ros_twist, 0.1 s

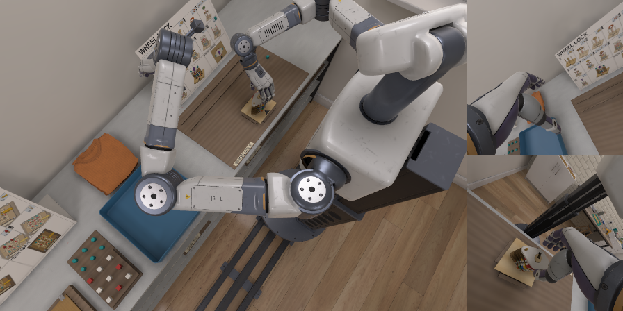R 412 -133 969, 0 12 -99, -100 1 0, 60, tips 15 9 124, 21 84 125, 4 85 126, -12 85 122, -28 87 109. L 586 145 1243, 0 0 -100, -100 0 0, 96, tips 15 12 123, 21 -106 124, 4 -106 125, -13 -107 122, -28 -104 102. Base. Camera 126 401 1880, 22 -25 -94, -81 -59 -3

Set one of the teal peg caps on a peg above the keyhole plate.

right_twist: {linear: {x: 0.013, y: -0.021, z: 0.012}, angular: {x: 0.00, y: 0.00, z: -0.09}}
right_gripper: {position: 0.052}
right_thumb: {thumb_x: -0.001, thumb_y: 0.075, thumb_z: 0.000}
right_index: {index_x: 0.000, index_y: -0.058, index_z: 0.000}
right_middle: {middle_x: 0.000, middle_y: -0.063, middle_z: -0.010}
right_ring: {ring_x: 0.000, ring_y: -0.062, ring_z: 0.000}
right_little: {little_x: -0.001, little_y: -0.050, little_z: 0.000}
left_twist: {linear: {x: 0.000, y: 0.000, z: 0.000}, angular: {x: 0.00, y: 0.00, z: 0.00}}
left_gripper: {position: 0.096}
left_thumb: {thumb_x: 0.000, thumb_y: 0.000, thumb_z: 0.000}
left_index: {index_x: 0.000, index_y: 0.000, index_z: 0.000}
left_middle: {middle_x: 0.000, middle_y: 0.000, middle_z: 0.000}
left_ring: {ring_x: 0.000, ring_y: 0.000, ring_z: 0.000}
left_little: {little_x: 0.000, little_y: 0.000, little_z: 0.000}
cmd_vel: {linear: {x: 0.000, y: 0.000}, angular: {z: 0.00}}
